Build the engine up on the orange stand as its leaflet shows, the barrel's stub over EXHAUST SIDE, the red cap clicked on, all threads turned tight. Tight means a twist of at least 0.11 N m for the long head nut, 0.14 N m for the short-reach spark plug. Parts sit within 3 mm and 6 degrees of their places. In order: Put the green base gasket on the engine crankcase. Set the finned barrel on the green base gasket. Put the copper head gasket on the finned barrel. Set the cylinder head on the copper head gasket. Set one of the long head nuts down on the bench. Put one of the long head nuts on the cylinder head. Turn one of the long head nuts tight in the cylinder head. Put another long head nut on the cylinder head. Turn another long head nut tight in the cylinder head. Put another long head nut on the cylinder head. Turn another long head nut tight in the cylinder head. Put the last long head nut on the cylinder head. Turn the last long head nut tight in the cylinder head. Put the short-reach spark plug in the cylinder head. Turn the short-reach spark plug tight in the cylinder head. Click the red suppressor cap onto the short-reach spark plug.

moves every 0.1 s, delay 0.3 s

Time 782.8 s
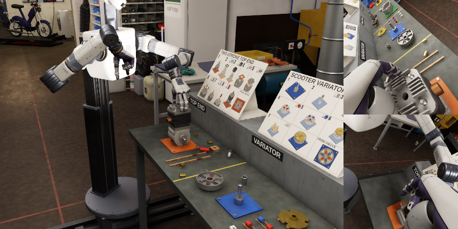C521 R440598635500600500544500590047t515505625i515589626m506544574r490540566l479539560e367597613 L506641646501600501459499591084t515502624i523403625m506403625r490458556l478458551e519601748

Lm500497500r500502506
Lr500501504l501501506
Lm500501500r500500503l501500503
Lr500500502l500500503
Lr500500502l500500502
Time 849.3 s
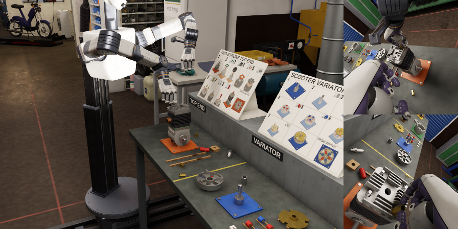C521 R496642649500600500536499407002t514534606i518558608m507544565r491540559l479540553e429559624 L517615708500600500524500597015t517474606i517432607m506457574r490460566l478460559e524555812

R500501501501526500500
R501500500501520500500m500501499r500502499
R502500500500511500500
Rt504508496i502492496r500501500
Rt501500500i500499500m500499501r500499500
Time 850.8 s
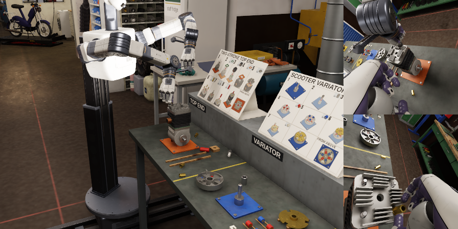C521 R496642649500600500485500401013t517527607i517566608m507543571r490541562l479539555e439562630 L517615709500600500524500597015t517474606i517432607m506457574r490460566l478460559e524555812

Rr500500502
R500498500 L498500501
R500488500e497490501 L490500506500501500500
R500476500 L478500512500503500500
R500469501 L465500520500506500500
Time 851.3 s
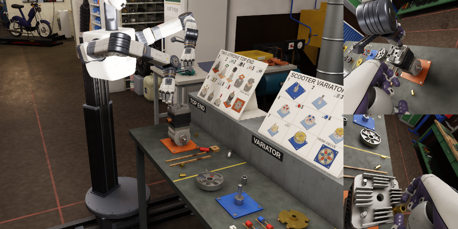C521 R496642649500600500485500401011t517528607i517566608m506543574r490541565l478539559e439562630 L517615709500600500524500597015t517474606i517432607m506457574r490460566l478460559e524555812

R499471501 L457500524500507500500e493498519
R499482500 L461499522500506500500
L470500517500505500500
L484500509
hold
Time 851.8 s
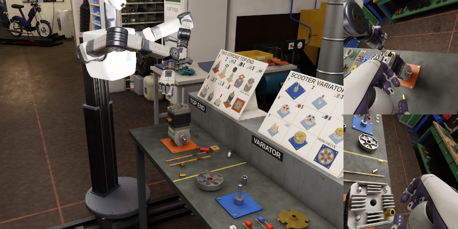C521 R496631650500600500485500401011t517528607i517566608m506543574r490541565l478539559e437556630 L503615716500600500531500595015t517474606i517432607m506457574r490460566l478460559e522555818

R501500500
hold
hold
hold
B500501501
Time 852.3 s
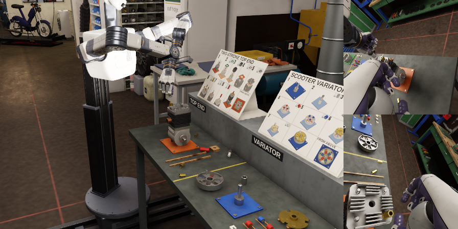C521 R496630649500600500485500401011t517528607i517566608m506543574r490541565l478539559e436555630 L497615720500600500534500594015t517474606i517432607m506457574r490460566l478460559e521555822

B505508506
B514520515
B522533524
L508503504500500501500 B527540530
B529539530
L502501502 B524531524
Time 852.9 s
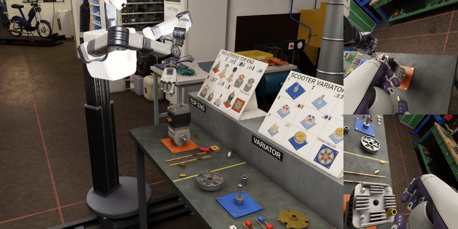C521 R500630652501600500487500401011t517528607i517566608m506543574r490541565l478539559e442555633 L500614722501600500532499595015t517474606i517432607m506457574r490460566l478460559e523555825

B514518514
hold
hold
hold
L501500500
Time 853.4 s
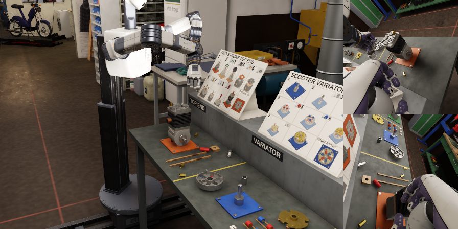C521 R532631672499600499496499400011t517528607i517566608m506543574r490541565l478539559e472555646 L525616742499600500523501597015t517474606i517432607m506457574r490460566l478460559e536555844

hold
hold
hold
hold
hold
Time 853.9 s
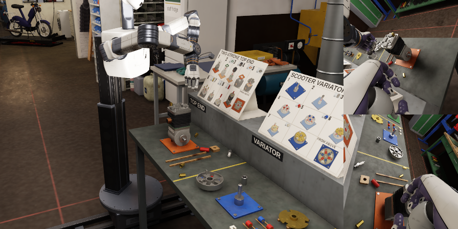C521 R529630670500600500496500400011t517528607i517566608m506543574r490541565l478539559e471555645 L523615740500600500524500597015t517474606i517432607m506457574r490460566l478460559e535555844

hold
hold
R502508488500498502500t500499500i500501500
R502516474500496504500
R502525459500495506500
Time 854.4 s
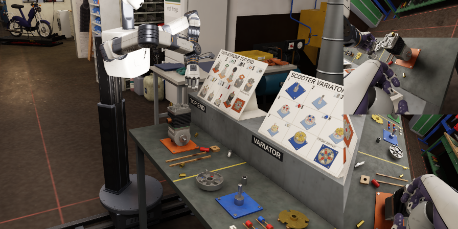C521 R529630670500600500496500400011t517528607i517566608m506543574r490541565l478539559e472555645 L522615740500600500524500597015t517474606i517432607m506457574r490460566l478460559e535555844

R504529452500493506500
R505532448500492507500e490516486
R505532448499492507500e492515489
R504532448499492507500e494516491
R503532448499492507500e495520491
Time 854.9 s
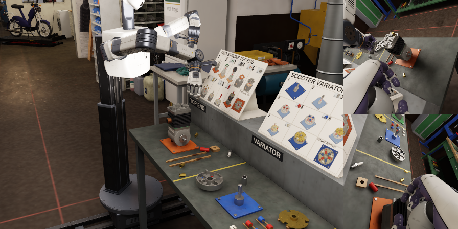C521 R530638657493600500502500400013t517528607i517567608m506543574r490541565l478539559e469560640 L523615740500600500524500597015t517474606i517432607m506457574r490460566l478460559e535555844

R500531447499492507500e492527488
R496531446498492507500e491528488
R492530447498492507500e488527488
R488528448498492507500e485526488
R484527449498492507500
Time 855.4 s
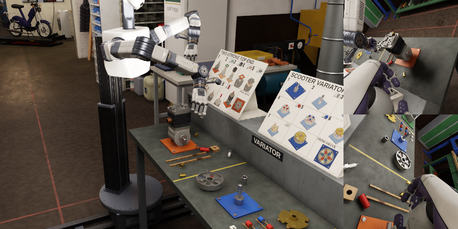C521 R531654632481598497515500401013t517527607i517567608m506543574r490541565l478539559e465569635 L523615740500600500524500597015t517474606i517432607m506457574r490460566l478460559e535555844

R481526449497492507500
R479525449497492507500e484521491 Le500499500
R479525449497492507500
R479525449497492506500
R479526449497492506500
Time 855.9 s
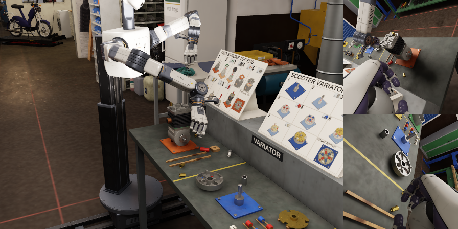C521 R525667606469595491528500404013t517527607i517567608m506543574r490541565l478539559e459581630 L523615740500600500524500597015t517474606i517432607m506457574r490460566l478460559e535555844

R479525450497493506500
R480525451497493506500
R483521458497493505500
R487516468497495504500
R493509482498497502500
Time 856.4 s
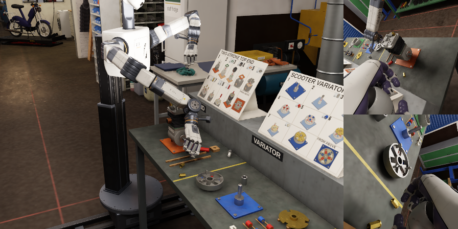C521 R514679582460590483540500409013t517527607i517567608m506543574r490541565l478539559e454591628 L523615740500600500524500597015t517474606i517432607m506457574r490460566l478460559e535555844

hold
hold
hold
hold
R500509500
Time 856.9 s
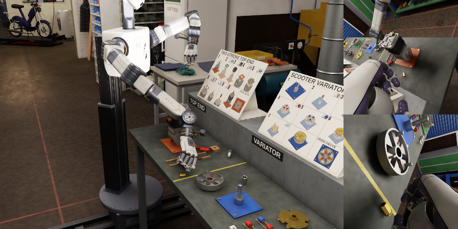C521 R508686568456587477547500412013t517527607i517567608m506543574r490541565l478539559e454598629 L523615740500600500524500597015t517474606i517432607m506457574r490460566l478460559e535555844

R501518500
R501522500500499500500
R501520499
R500516500
R500513501
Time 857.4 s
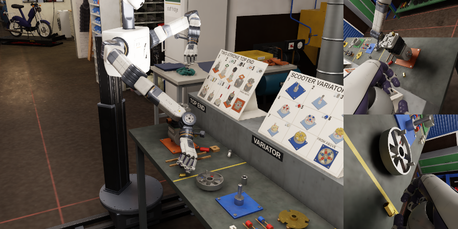C521 R508689568456587477547500412013t517527607i517567608m506543574r490541565l478539559e455600630 L523615740500600500524500597015t517474606i517432607m506457574r490460566l478460559e535555844

hold
hold
R500502500i500501500
Rt501505500i501495500
hold
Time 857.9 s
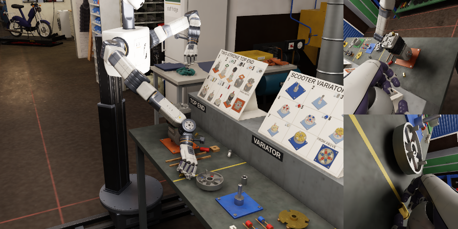C521 R508696568456587476548500412013t517527607i517566608m506543574r490541565l478539559e457606633 L523615740500600500524500597015t517474606i517432607m506457574r490460566l478460559e535555844

hold
Ri500495500
Rt500501500i500495500
Rt500499500
Rt500499499i500499499
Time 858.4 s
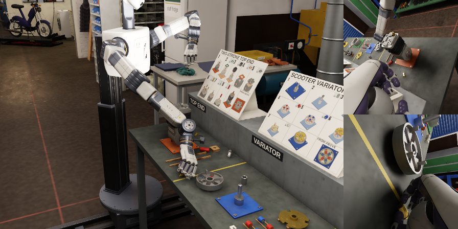C521 R508696568456587476548500412006t518532607i518562608m506543574r490541565l478539559e457606633 L523615740500600500524500597015t517474606i517432607m506457574r490460566l478460559e535555844

Rt500502498i500498498m500500498r500500498l501500499
Rm500500497r500500497l501500497
Rt501503499i501497500m500500497
Rm500500497r500500497
Rm500500497r500500497l500500498
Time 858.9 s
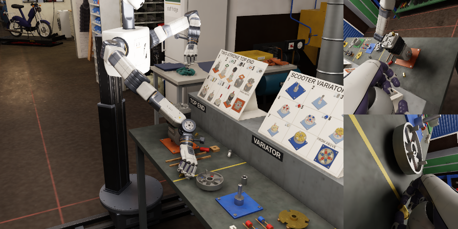C521 R508696568456587476548500412004t517532605i518560607m506543573r490541565l479539559e457606633 L523615740500600500524500597015t517474606i517432607m506457574r490460566l478460559e535555844

Rt500503499i500496499m500500497l500500498
R500501500m500500497r500500497l500501498
R500497500
R500492500m500501497r500501498l500501498
R500487500
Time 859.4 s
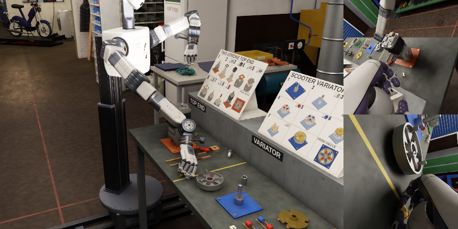C521 R508696568456587476548500412003t518533606i518559607m506543568r490540560l479539555e457606633 L523615740500600500524500597015t517474606i517432607m506457574r490460566l478460559e535555844

R500484500t500501500i500498500m500501500
R499480500m500500502r499501501l500500501
R500478500
R500483500t500502500i500497499m500500502r500500502
Rl501500501
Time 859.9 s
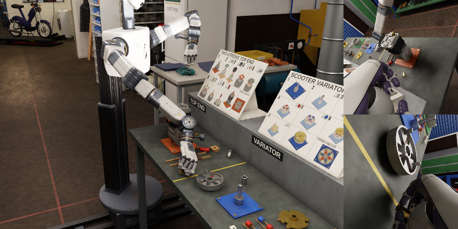C521 R508691568456587476548500412003t517534606i518558608m506544565r490541558l478540553e455603631 L523615740500600500524500597015t517474606i517432607m506457574r490460566l478460559e535555844

Rt501503499m500500501
hold
hold
R500510500
R500519500
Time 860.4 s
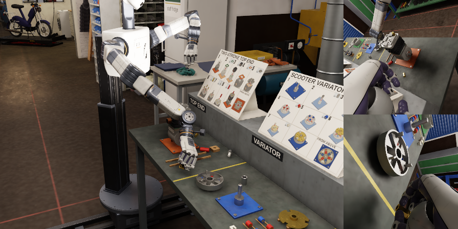C521 R508686568456587476548500412003t518534607i518558608m506544567r490541560l479540554e453598628 L523615740500600500524500597015t517474606i517432607m506457574r490460566l478460559e535555844

R500522500
R501517500
R500514500
R500511500
R500507500
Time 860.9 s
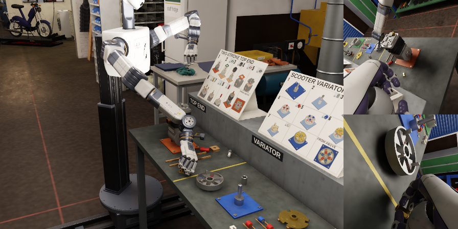C521 R508692568456587476548500412002t518534607i518558608m506544567r490541560l479540554e455603630 L523615740500600500524500597015t517474606i517432607m506457574r490460566l478460559e535555844

hold
hold
Rt500503499i500496498
Ri501496498
Rt500502500i500498500
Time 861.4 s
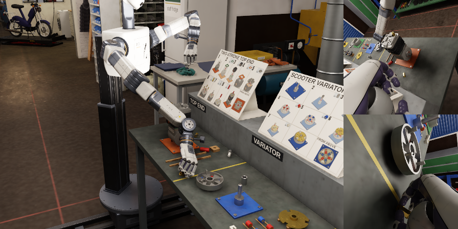C521 R508695568456587476548500412002t518534606i518558608m506544567r490541560l479540554e456606632 L523615741500600500524500597015t517474606i517432607m506457574r490460566l478460559e535555844

Rt501500500i500500501
Rt501497501i500502500
Rt501495501i500504500
Rt500492501i499509499m500500502r500500501l500500501
Rt500493501i499509499m500499504r500500502l500500502
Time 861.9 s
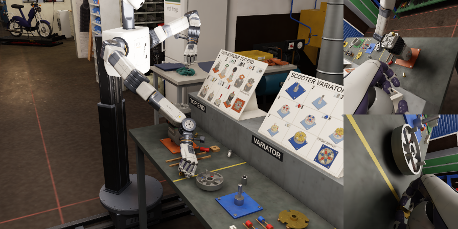C521 R509695568456587476548500412003t517534606i518558608m506544568r490541560l479540554e456606632 L523615741500600500524500597015t517474606i517432607m506457574r490460566l478460559e535555844

Rt500494501i499507500m500499505r500500503l500500503
Rt500496499i500502500m500500504l500500502
Ri500499500r500500502l500500502
Rt500501499r500500502
Rt500503500m500500501
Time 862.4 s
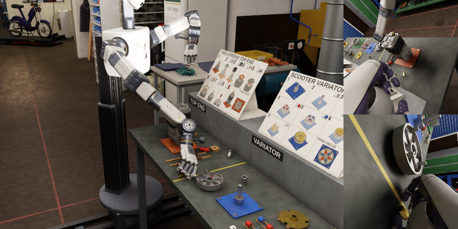C521 R508696568456587476548500412016t517525607i517568607m506543572r490541563l479540557e456606633 L523615740500600500524500597015t517474606i517432607m506457574r490460566l478460559e535555844

Rr500499501l500499501
Rt500502500r500499501
R500498500
R500492500
R500484499l501500501
R499474499e492478489
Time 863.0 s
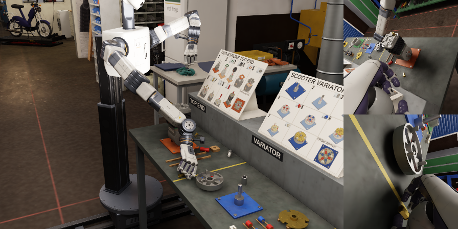C521 R508696568456587476548500412015t518526606i517567607m506544574r490541565l478539559e456606633 L523615740500600500524500597015t517474606i517432607m506457574r490460566l478460559e535555844

R500469500e491474489
R500471500
R500479500
R499488499
hold
